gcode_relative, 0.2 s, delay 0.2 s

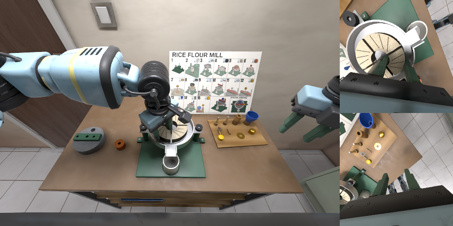R 368 -341 201, 0 0 -100, -53 -85 0, 44. L 430 25 116, 3 -5 -100, -68 73 -6, 44. Base. Head 0 47. Camera 182 0 477, 68 0 -73, 0 -100 0

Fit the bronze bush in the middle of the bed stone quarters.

T2 G91 G1 X-3.0 Y6.2 Z29.9 A0.5 B0.0 C1.0 S47.4
